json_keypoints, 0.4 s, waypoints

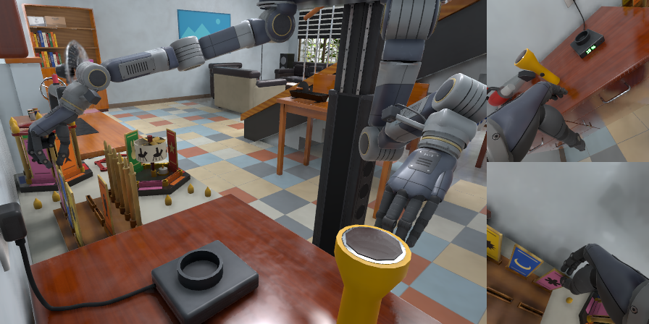R 763 -287 905, 7 -1 -100, 100 0 7, 8, tips 15 35 125, 24 58 126, 6 59 125, -10 40 66, -21 39 59. L 351 379 894, 0 0 -100, -100 0 0, 96, tips 15 12 123, 21 -106 124, 4 -106 125, -13 -107 122, -28 -104 102. Base. Camera 829 547 1181, -59 -72 -37, -78 63 1
{"right": {"points": [754.9, -286.6, 1024.5, 749.3, -287.2, 903.8, 777.7, -287.3, 905.8], "thumb": [15.1, 35.4, 124.6], "index": [23.9, 58.4, 125.7], "middle": [6.2, 59.1, 125.0], "ring": [-9.5, 40.1, 65.6], "little": [-21.4, 38.6, 59.1]}, "left": {"points": [350.8, 379.0, 1013.6, 292.5, 379.0, 893.8, 408.5, 379.1, 893.5], "thumb": [15.1, 12.0, 123.1], "index": [21.1, -105.7, 124.2], "middle": [4.0, -106.2, 125.3], "ring": [-12.5, -106.9, 121.5], "little": [-28.1, -104.4, 102.2]}, "base": [0.0, 0.0, 0.000]}

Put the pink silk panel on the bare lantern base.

{"right": {"points": [754.4, -287.0, 1016.5, 753.5, -287.3, 896.1, 773.5, -287.2, 897.6], "thumb": [15.2, 39.7, 123.8], "index": [24.1, 53.2, 125.0], "middle": [6.2, 51.2, 125.2], "ring": [-9.6, 40.2, 64.9], "little": [-21.0, 38.7, 58.6]}, "left": {"points": [350.6, 379.4, 1013.5, 292.5, 379.4, 893.6, 408.5, 379.4, 893.4]}, "base": [-0.1, -0.5, 0.000]}
